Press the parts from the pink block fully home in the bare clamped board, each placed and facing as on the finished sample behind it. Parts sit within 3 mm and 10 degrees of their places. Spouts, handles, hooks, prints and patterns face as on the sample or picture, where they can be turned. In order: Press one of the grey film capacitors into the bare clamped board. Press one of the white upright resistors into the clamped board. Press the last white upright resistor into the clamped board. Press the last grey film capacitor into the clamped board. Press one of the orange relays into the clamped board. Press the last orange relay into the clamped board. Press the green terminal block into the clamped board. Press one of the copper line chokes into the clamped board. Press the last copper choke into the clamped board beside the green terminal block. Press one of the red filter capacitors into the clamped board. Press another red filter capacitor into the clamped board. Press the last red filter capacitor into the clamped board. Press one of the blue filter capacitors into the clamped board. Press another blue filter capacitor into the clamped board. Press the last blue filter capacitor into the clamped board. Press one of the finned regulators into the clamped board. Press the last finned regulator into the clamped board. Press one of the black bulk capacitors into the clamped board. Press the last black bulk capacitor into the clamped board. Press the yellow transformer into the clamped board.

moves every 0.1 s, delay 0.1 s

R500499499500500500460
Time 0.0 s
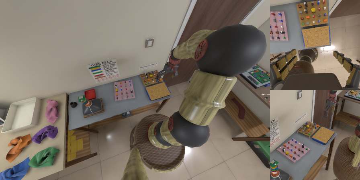C561 R572668373500600500597500522132e553534292

R498500500500500500460
R495502501500500500460
R487508506
R477517513500500500460
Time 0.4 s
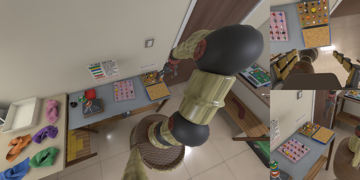C561 R570669374500600499598500522128e552534293

R468524519500500500460
R463527522501500500460
R461528522501500500460
R461529521501500501460
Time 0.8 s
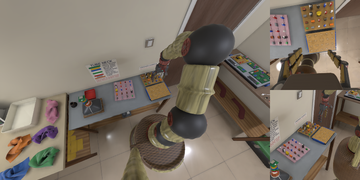C561 R556680382501600499598499522094e550539304

R461529522501500501460
R461529522501500501460
R461529523501500501460
R461529523501499501462
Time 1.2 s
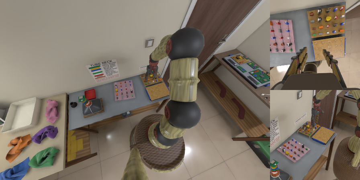C561 R540693392501600499598500522057e543547318

R461528523
R461528522
R464527521
R467525519
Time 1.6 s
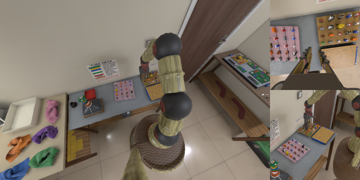C561 R523706402501600499597500523024e535558330

R475518514
R486510508
R495503503
hold
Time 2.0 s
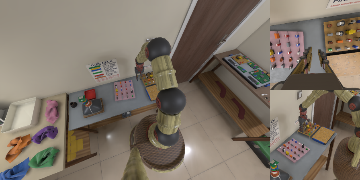C561 R514714407501600499597500523024e529566337

R501498500
hold
hold
hold
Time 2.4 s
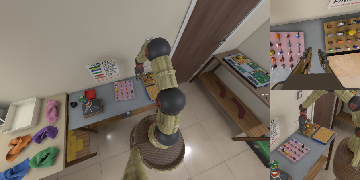C561 R514714408500600500597500523024e528567337

hold
R502496498
hold
hold
hold
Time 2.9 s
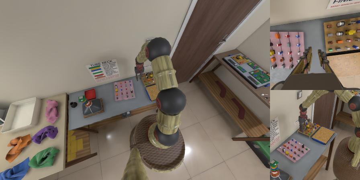C561 R514713407500600500597500523024e529566337

hold
hold
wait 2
R497499499
R491501498500501500500
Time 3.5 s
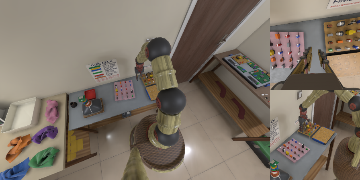C561 R514713407500600500597500523024e529566337

R477505495
R463509492501501500500
R453511490501502500500
R449512489500502500500
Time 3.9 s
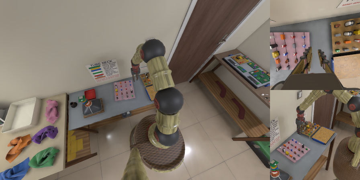C561 R502717405500600500598500521024e523568337

R449512489500502501500
R451512490500502501500
R461515491500502501500
R472517494
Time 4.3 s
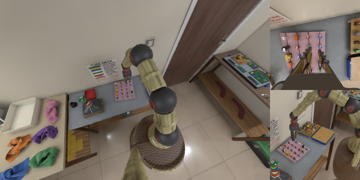C561 R481723402501600500598499518024e511574337

R486516496
R496512498
R501506499
hold
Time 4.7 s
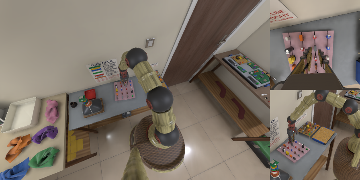C561 R475730400500600500599500517024e505579338

hold
hold
R501502500
R501507501
R501512501
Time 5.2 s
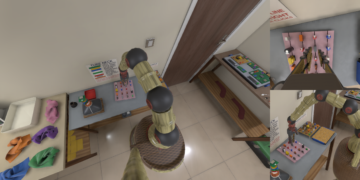C561 R475730401500600500599500517024e505580339

R501514501
R502514499
R501510499500500500476
R501505500
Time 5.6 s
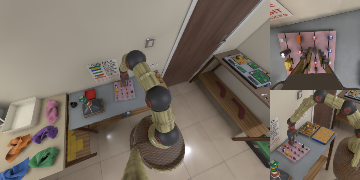C561 R475737401500600500599500517024e504585341

R501502499
R501501499
hold
hold
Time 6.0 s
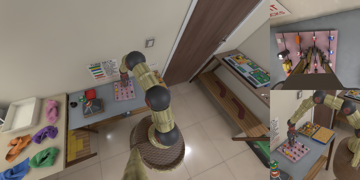C561 R475739401500600500599500517022e504587342

hold
hold
hold
hold
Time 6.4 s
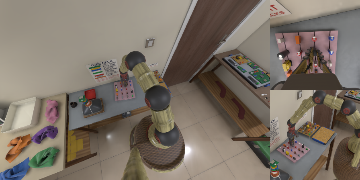C561 R475739401500600500599500517011e504587342

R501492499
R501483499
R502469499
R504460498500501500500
